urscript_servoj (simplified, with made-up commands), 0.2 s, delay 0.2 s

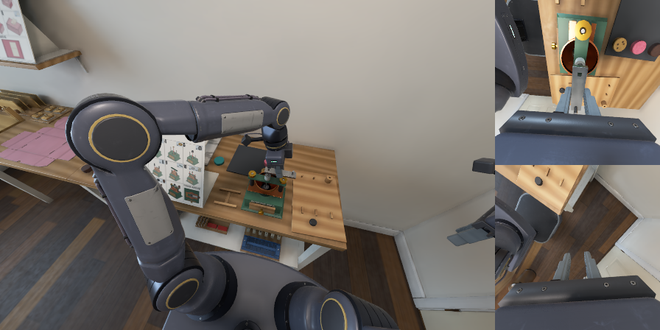R joints 4 -15 -14 98 -23 89 -59, 273 -409 281, 0 0 -100, 64 -77 0, 26. L joints -31 25 1 93 -6 66 125, 414 -5 211, 0 -24 -97, 100 0 0, 23. Torso joints 498. Base. Camera 47 18 657, 63 16 -76, 24 -97 0
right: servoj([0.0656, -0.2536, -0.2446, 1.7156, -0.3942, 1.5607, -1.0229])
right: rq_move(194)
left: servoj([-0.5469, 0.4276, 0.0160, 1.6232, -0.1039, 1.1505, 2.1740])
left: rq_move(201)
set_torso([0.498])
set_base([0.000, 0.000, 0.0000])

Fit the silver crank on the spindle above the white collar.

left: servoj([-0.5385, 0.4319, 0.0155, 1.6380, -0.0988, 1.1272, 2.1662])
left: rq_move(255)
